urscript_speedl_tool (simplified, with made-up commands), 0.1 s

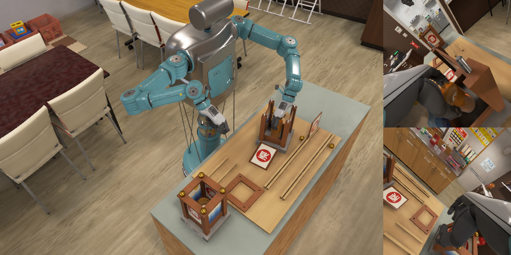R 25 945 861, 0 100 0, 73 0 -69, 18, tips 17 24 107, 17 70 108, 6 44 75. L 352 1158 1086, 0 100 2, 58 -2 81, 64, tips 15 -7 124, 21 -86 126, 4 -86 125. Base. Camera 2101, -7 73 68, 100 10 0

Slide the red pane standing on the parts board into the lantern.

right: speedl(in_tool([0.000, 0.000, 0.000, 0.00, 0.00, 0.00]), a=5)
right: rq_move(207)
right: set_thumb([0.000, 0.000, 0.000])
right: set_index([0.000, 0.000, 0.000])
right: set_middle([0.000, 0.000, 0.000])
left: speedl(in_tool([0.000, 0.003, -0.082, 0.00, 0.00, 0.00]), a=5)
left: rq_move(91)
left: set_thumb([-0.002, -0.033, 0.000])
left: set_index([0.001, 0.022, 0.000])
left: set_middle([0.005, 0.031, 0.000])
set_base([0.000, 0.000, 0.00])
